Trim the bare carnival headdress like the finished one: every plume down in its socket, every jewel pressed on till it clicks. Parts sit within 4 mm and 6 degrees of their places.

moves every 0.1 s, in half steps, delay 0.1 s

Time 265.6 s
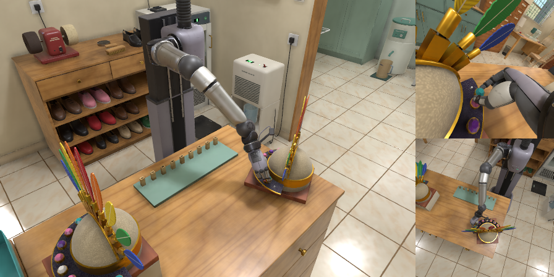C535 R556685449542591499499499400008t513524605i513553605m505538553r492536547e486605507

R514508487501500498500
Rt500509497i501491497
Rt500506498i501494498m500500501r500499501
R499498502
Rm500499502r500499502
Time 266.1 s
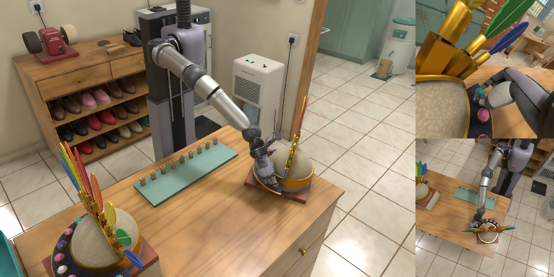C535 R559687447542591500499500400009t512524605i513553605m505538553r492536547e487610508

hold
hold
R498496504
hold
R498496504
hold
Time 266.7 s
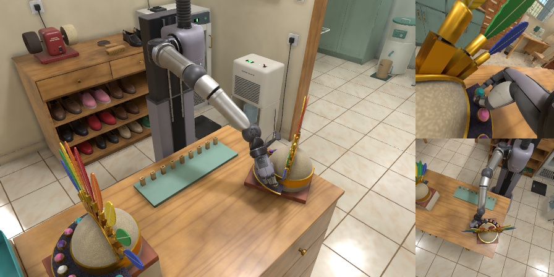C535 R559686447542591500499500400009t512524604i513554605m505537555r492535549e487609508

hold
hold
R501500503
R502504501
R502508501
R502510501t501505499i501495499m500500501
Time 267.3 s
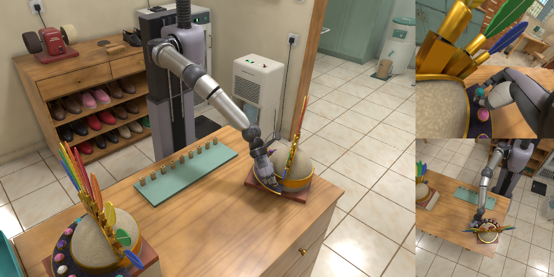C535 R559687447542591500499500400009t512524604i513554605m505537555r492535549e487611508

R501508503t500502500i500498500
Rt500499500i500501500m500500499
Rt500498500i500502500m500500499
Rt500497500i500503500
Rt500496500i500504500
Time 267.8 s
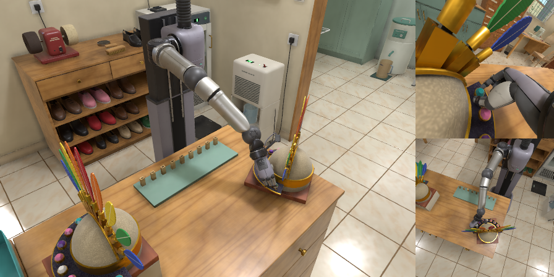C535 R559689447542591500499500400012t512522605i513556606m505537555r492535549e487612509

Rt500497500m500500502r500499502
Rm500500505r500499504
Rm500500505r500499504
Rm500500505r500500504
R499494502
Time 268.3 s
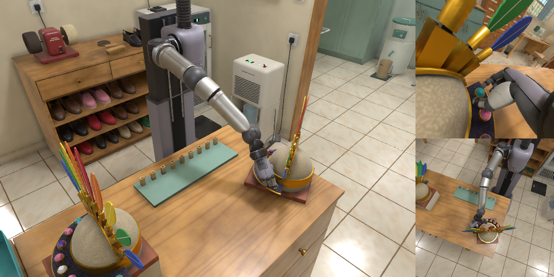C535 R559689447542591500499500400016t512519605i513559606m505536559r492534553e487612509

R500482500r500500502
R499468497m500500501
R500466482
R498472470
R498488470
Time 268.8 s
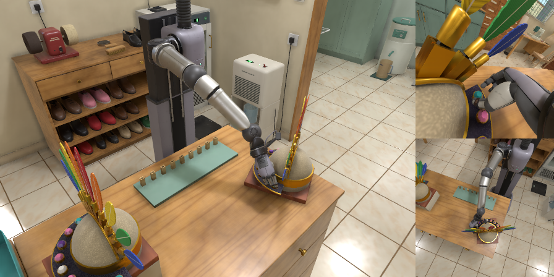C535 R559684445542591500499500400016t512519605i513559606m505536562r492534555e487611508

R498502483
R500516496
R499522502
R500530504
R501536503
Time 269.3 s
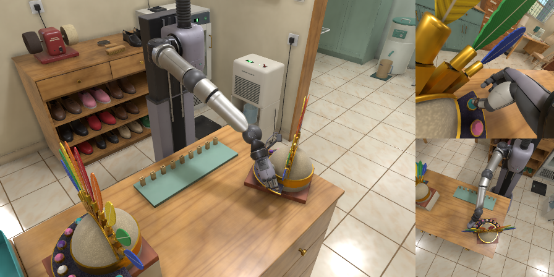C535 R559685441543590500499500400016t513519604i513559606m505536562r492534555e487616509

R503538504
hold
hold
Rt496501501
hold
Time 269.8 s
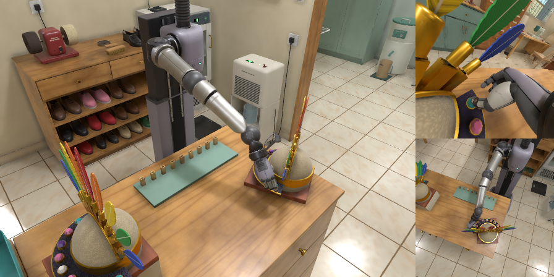C535 R558685441544590500499500400017t515519604i513559606m505536562r492534555e487617509

Rt495501501
R507518504t494501500
R507488504
R497460514t493491500i499508500
R476436532t494478500i500517500
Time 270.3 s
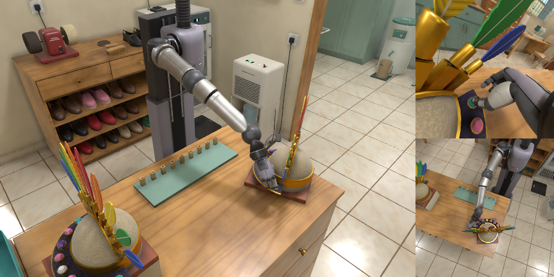C535 R559684442542591501500501400017t511519605i513561606m505536562r492534555e486613508

R453420554t500474499i500523499
R427428577t503477498i500522498
R414440593499502502500t504487498
R409446599
R412444601500500500500
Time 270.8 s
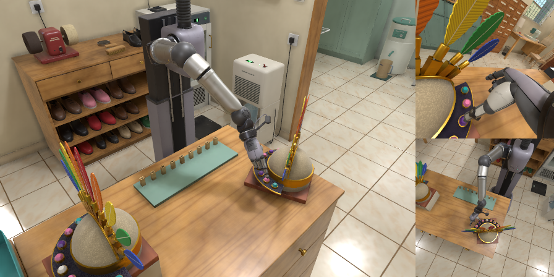C535 R545670457542591499499499400060t512490603i512589604m505536562r492534555e474583505

R424448587
R442456571
R465472545502498501500
hold
hold
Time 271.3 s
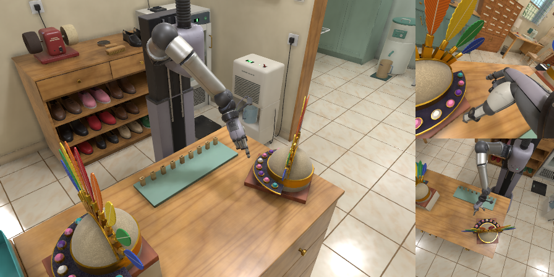C535 R534662469543590499499500400061t512490603i512589604m505536562r492534555e462572506

hold
hold
hold
hold
hold
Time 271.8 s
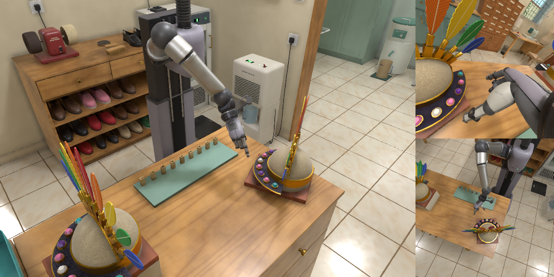C535 R534662469542591500500500400061t512490603i512589604m505536562r492534555e462571506

hold
hold
hold
hold
hold
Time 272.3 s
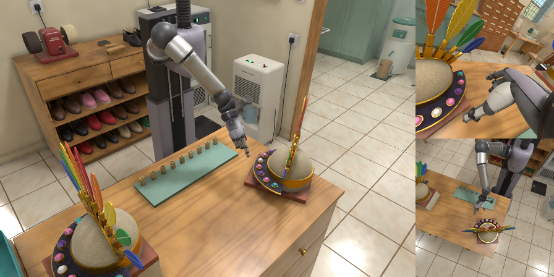C535 R534662469542591500500500400061t512490603i512589604m505536562r492534555e462571506

done
